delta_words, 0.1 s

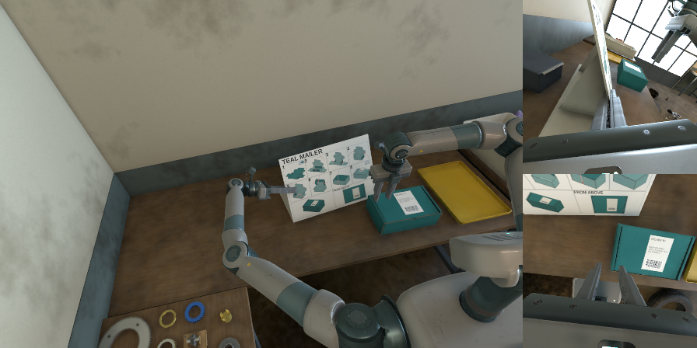R 365 895 720, 0 100 3, 99 0 16, 37. L 35 967 848, 95 28 12, 25 -50 -83, 3. Base. Camera 1101, -8 71 70, 99 11 0

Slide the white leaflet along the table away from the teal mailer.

R right 0 L left 47 up 1 near 30 ccw 2 tipright 1 open 1 B500500500
